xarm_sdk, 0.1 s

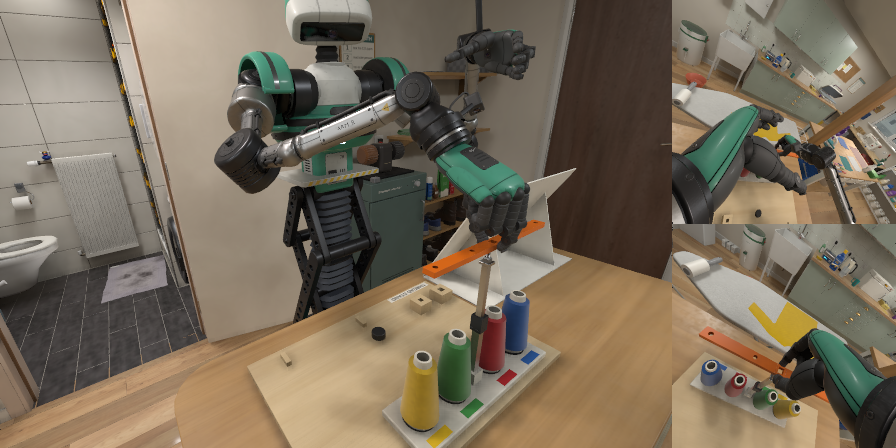R 625 -146 277, 2 13 -99, 100 1 2, 5, tips 15 33 124, 16 60 125, 7 45 63, -10 42 56, -22 41 51. L 468 25 531, 16 -94 -29, -98 -18 4, 96, tips 15 12 123, 21 -106 124, 4 -106 125, -13 -107 122, -28 -104 102. Base. Camera 842 -545 464, -78 51 -36, 56 83 -5
right.set_servo_cartesian([625.5, -145.9, 276.6, 178.8, -7.6, 90.9])
right.set_gripper_position(43)
right.move_thumb(15.5, 32.6, 123.6)
right.move_index(15.6, 60.1, 125.1)
right.move_middle(6.8, 44.8, 62.5)
right.move_ring(-10.1, 42.5, 56.0)
right.move_little(-21.7, 41.4, 51.1)
left.set_servo_cartesian([468.4, 25.2, 531.1, 171.7, -73.1, -71.6])
left.set_gripper_position(850)
left.move_thumb(15.1, 12.0, 123.1)
left.move_index(21.1, -105.6, 124.2)
left.move_middle(4.0, -106.2, 125.3)
left.move_ring(-12.6, -106.9, 121.5)
left.move_little(-28.1, -104.4, 102.2)
base.move(0.0, 0.0, 0.0)

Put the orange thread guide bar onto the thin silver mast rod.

right.set_servo_cartesian([622.9, -148.7, 274.3, 177.3, -8.7, 90.6])
right.set_gripper_position(0)
right.move_thumb(17.1, 47.9, 118.1)
right.move_index(18.3, 44.2, 119.2)
right.move_middle(6.8, 44.8, 62.4)
right.move_ring(-10.6, 42.0, 56.4)
right.move_little(-20.9, 40.6, 52.0)
left.set_servo_cartesian([467.9, 24.4, 531.5, 171.9, -73.1, -71.8])
base.move(0.2, -0.1, 0.0)
